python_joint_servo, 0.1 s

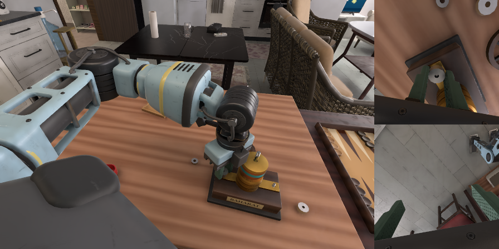R joints 137 35 55 132 63 97 7, 14 -527 1052, 0 0 -100, 0 100 0, 110. L joints 119 39 -95 113 -92 85 148, 462 152 875, 1 0 -100, 96 -28 1, 25. Torso joints 381. Base. Head 40 42. Camera 188 53 1290, 57 47 -67, 64 -77 0
right.servo_j([2.387, 0.602, 0.967, 2.302, 1.098, 1.697, 0.128])
right.gripper.move(0.110)
left.servo_j([2.073, 0.685, -1.655, 1.971, -1.614, 1.485, 2.577])
left.gripper.move(0.025)
torso.move(0.381)
base.move(0.000, 0.000, 0.000)
head.move(0.692, 0.734)

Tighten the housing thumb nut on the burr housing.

left.servo_j([2.069, 0.686, -1.647, 1.976, -1.620, 1.490, 2.135])
left.gripper.move(0.000)
head.move(0.690, 0.734)
